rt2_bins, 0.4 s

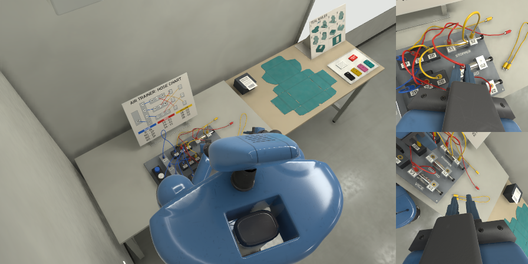R 432 -283 219, 60 30 -74, 79 -37 49, 22. L 490 -73 126, 59 -14 -79, -23 -97 0, 12. Base. Camera -262 286 1586, 49 -20 -85, -32 -95 4

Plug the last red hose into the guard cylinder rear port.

0 128 128 128 128 128 128 196 126 131 106 128 128 128 254 128 128 128
